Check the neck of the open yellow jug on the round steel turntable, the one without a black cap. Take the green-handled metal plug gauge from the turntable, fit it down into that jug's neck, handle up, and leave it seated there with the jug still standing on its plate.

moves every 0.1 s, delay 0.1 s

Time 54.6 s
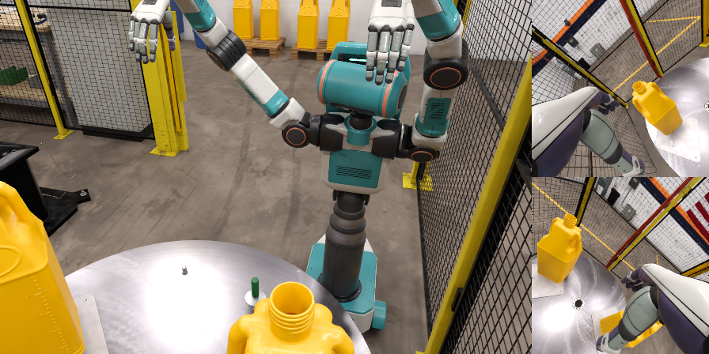C532 R436564496500600500472500404093t515490622i521603619m504605623r487605619l472601598e470581557 L551556435500600500528500596093t515510622i521397619m504395623r487394619l472399598e606569483

hold
R501503501t500504500i500497501m500496500r500496500l500498501
R503508502499500499500t500507500i500494502m500493500r500493500l500495503
R506518504499501498500t500510500i500491503m500490500r500490500l500493504 L500499501
R510529506498502496500t500511500i500490503m500489500r500490500l500494503
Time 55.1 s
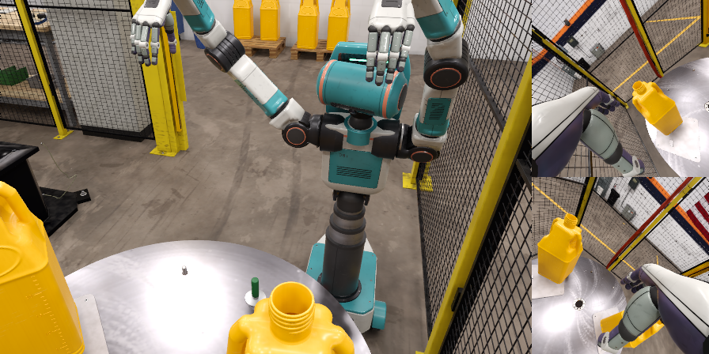C532 R437569496501600499472500404086t515497622i521598621m504599623r488598620l472597601e467585562 L551556435500600500527500596093t515510622i521397619m504395623r487394619l472399598e606570483

R513540508497502495500t500511500i500489502m500489500r500489500l501493503
R516547509497502494500t500511500i500489501m500489500r500489500l501492503
R517550509496502492500t500504500i500498500m500499500r500495500l500495502 L500500500
R517551509495502491500t501517499i500492501m500496500r500496500l500495502
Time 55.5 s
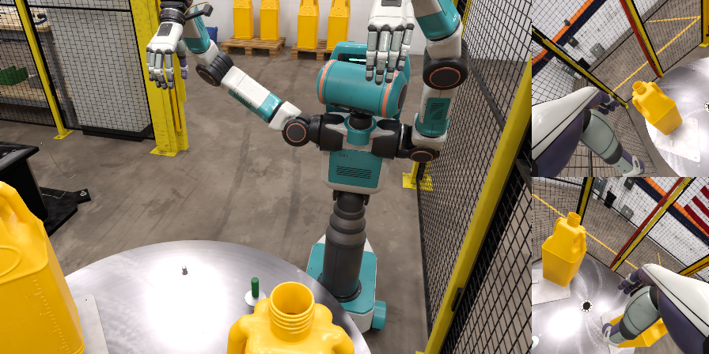C532 R444588499510599494468497405062t515509622i521586623m504587623r488586620l472588605e455605575 L551556435500600500528500596093t515510622i521397619m504395623r487394619l472399598e606569483

R516552508495503491500t500497500i500497500r500499500l500499500
R516552508495503490500t500498500i500497500m500495500r500498500l500497501
R514545506496502490500t500496500
R510535504497502492500t500501500i500501500
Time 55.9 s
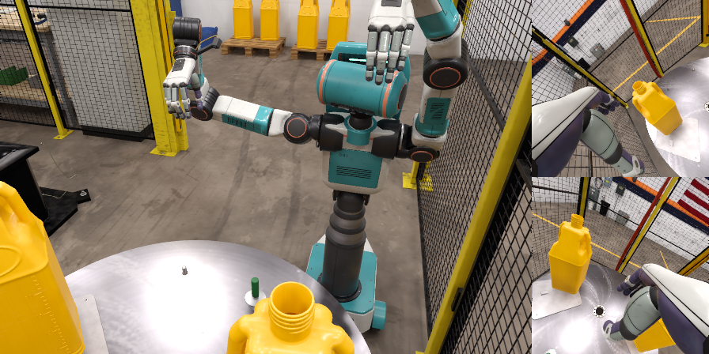C532 R451610502523596484464494407058t515510622i521583624m504583623r488584620l472585605e444638570 L551556435500600500528500596093t515510622i521397619m504395623r487394619l472399598e606570483

R508528504498502494500e495546477
R508527505498502494500e500538491
R509535506497502492500e505546499 Le503499499
R511546507495503489500t500509499m500497500e512560500
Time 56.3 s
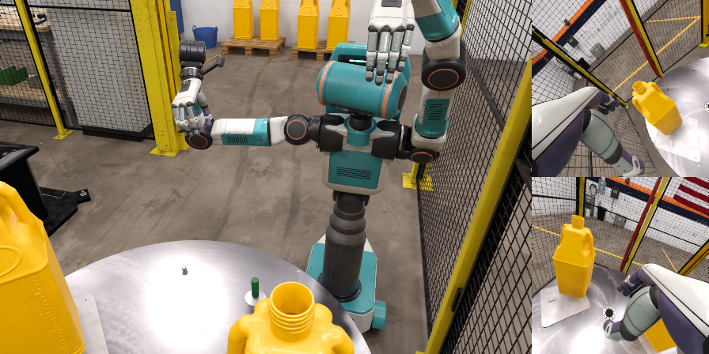C532 R455621503531593479460493409057t515512622i521583624m504583623r488584620l472585606e443653563 L551556435500600500528500596093t515510622i521397619m504395623r487394619l472399598e605570483

R513552507493504487500t500500499i500505500m500501500e520569504
R513554507493504487500t500499500i500502500m500501500e528569512
R512554507493504487500i500500499e537565522
R512553507493505486500i500498500e546560531
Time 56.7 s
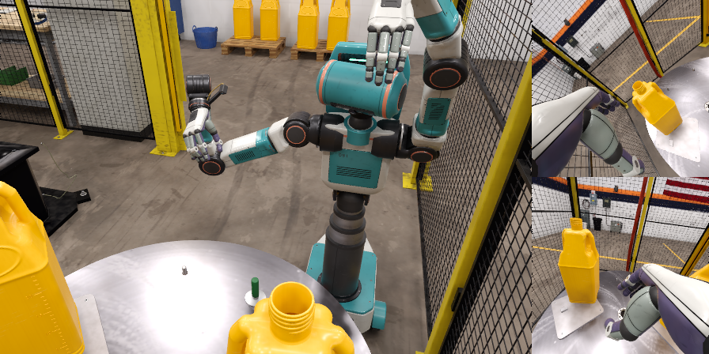C532 R461647506547581465452491413057t515513622i521585623m504583623r488584620l472585606e456689568 L551556435500600500527500596093t515510622i521397619m504395623r487394619l472399598e606570483

R512554507494505486500i500498500e554554537
R512555506493504487500e562546540
R511555506493504487500i500499500e568543531
R510554507493505487500
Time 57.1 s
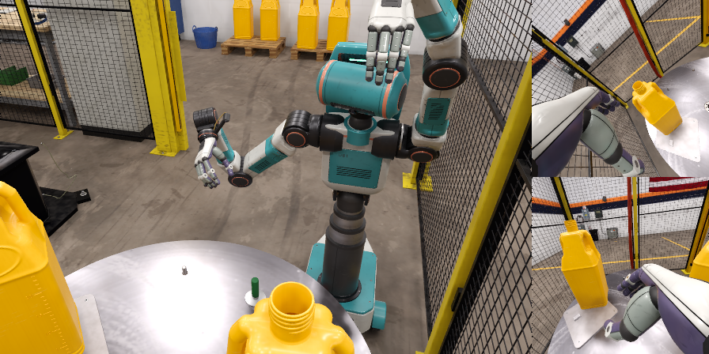C532 R467670508559566454444492417056t515512622i521583623m504583623r488584620l472585606e483710583 L551556435500600500527500596093t515510622i521397619m504395623r487394619l472399598e606570483

R511555506493505488500
R511555504494504488500e571527501
R512555505494503488500e565514509
R510555506494504489500e560508507
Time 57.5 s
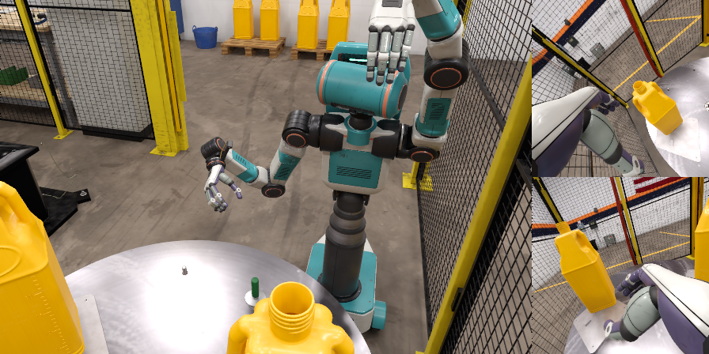C532 R472694509567548444438495422056t515512622i521583623m504583623r488584620l472585606e513722584 L551556436500600500527500596093t515510622i521397619m504395623r487394619l472399598e607569483

R508556505495504490500e554507497
R508556503495503491500e545503495 L499500499
R509555503496503492500e533495509
R509555504497503493500e522489521
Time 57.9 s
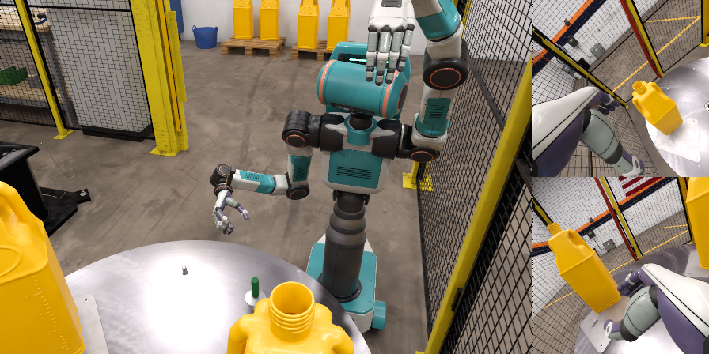C532 R476718511570534436433498426056t515512622i521583623m504583623r488584620l472585606e533723585 L551556435500600500528500596093t515510622i521397619m504395623r487394619l472399598e606570483

R508555503497502494500e511487524
R508555500497502495500e501489521
R507553500498502497500e494491518
R505550501499501498500e488492514 L500500501
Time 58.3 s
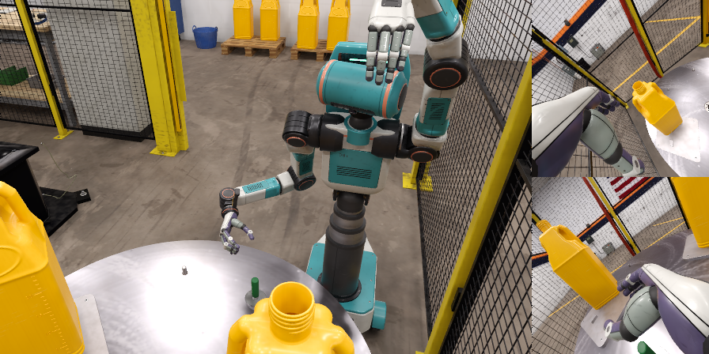C532 R479741511570525433431499428056t515512622i521583623m504583623r488584620l472585606e535718594 L551556435500600500527500596093t515510622i521397619m504395623r487394619l472399598e606570483

R504543501e484494511
R504535501e484495509
R503525500e488496506
R501516500e492498503
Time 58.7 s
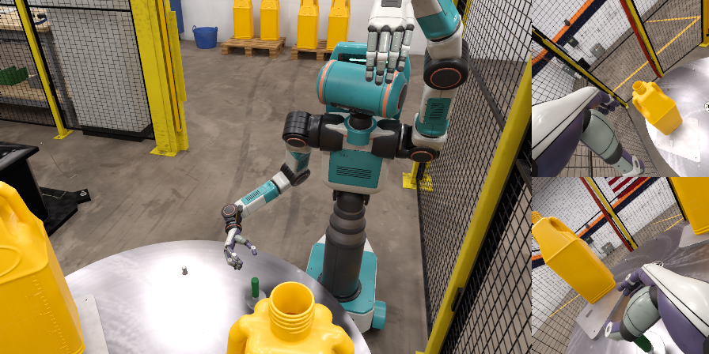C532 R481757511570524433431499428056t515512622i521583623m504583623r488584620l472585606e529716597 L551556435500600500527500596093t515510622i521397619m504395623r487394619l472399598e607569483

R500508501e496499502 L501499500
hold
hold
hold
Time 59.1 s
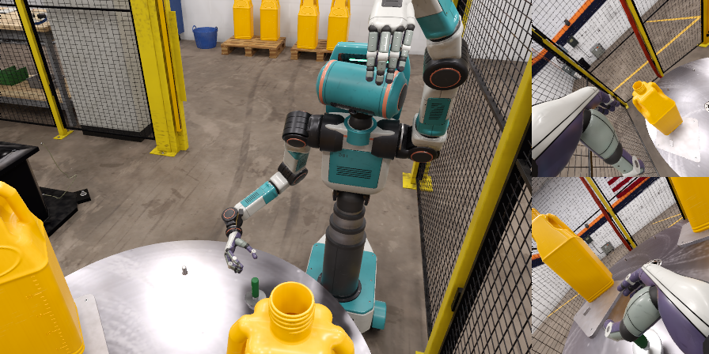C532 R481759512570524433431500428056t515512622i521583623m504583623r488584620l472585606e527716598 L551556435500600500527500596093t515510622i521397619m504395623r487394619l472399598e606570483

hold
R502505499t500502500i500499500m500497500r500498500l500498501
R503512498t500505500i500496500m500495500r500496500l500495501e495500499
R505520496m500495500r500496500e489500500
R506527494i500497500m500495500r500495500l501496501e485501498
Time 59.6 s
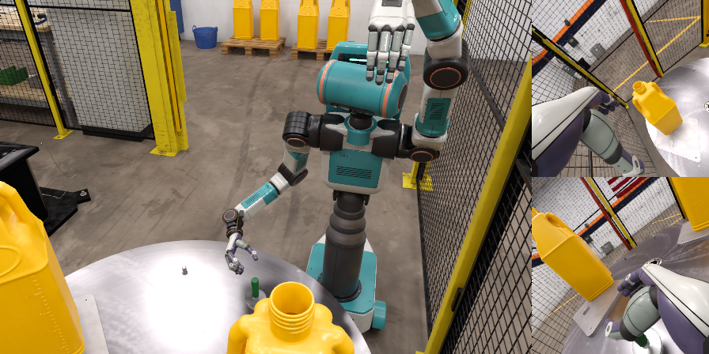C532 R482763511570524433431500428051t515515622i521581623m504580623r488582620l472581606e525716597 L551556435500600500528500596093t515510622i521397619m504395623r487394619l472399598e606570483

R508531493i500497500m500496500r500495500e485503494
R508531492i500496500l500498501e489506489
R509529492t500501500i500496500e496509485
R509525492t500503500l500499500e500509484
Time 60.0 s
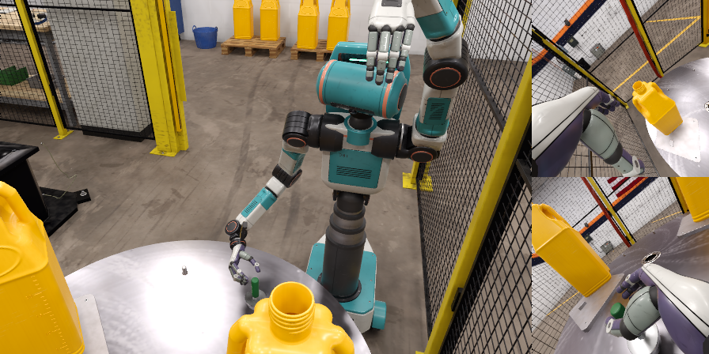C532 R485775508570524433431500428044t515517622i521578623m504576623r488577620l473579607e521718594 L551556435500600500528500596093t515510622i521397619m504395623r487394619l472399598e606570483

R507517494i500497500m500499500
R505510496t500509498i500495499m500497499
R503505498t500501500i500500499m500500499
Ri500502500m500501500
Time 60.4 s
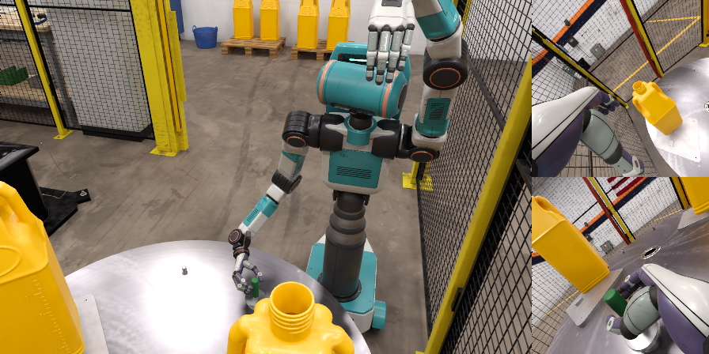C532 R488783505570524433431500428035t515523621i521572623m504574623r488576620l472577607e521721588 L551556435500600500527500596093t515510622i521397619m504395623r487394619l472399598e606570483

hold
hold
Rt500502500m500499500r500497500l500492501
Rt500505500i500496500m500495500r500494500l500489501
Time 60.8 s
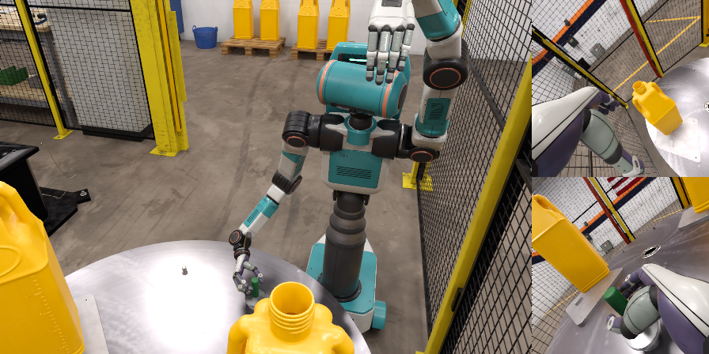C532 R488783505570524433431500428040t515521622i521575623m504575623r488576620l472577607e521721588 L551556435500600500527500596093t515510622i521397619m504395623r487394619l472399598e606570483

Ri500495500
Rt500505500i500495500m500495500r500494500l500497500
Rt500504500i500495500m500495500r500494500
Rt500504500i500495500m500495500r500494500l500499500
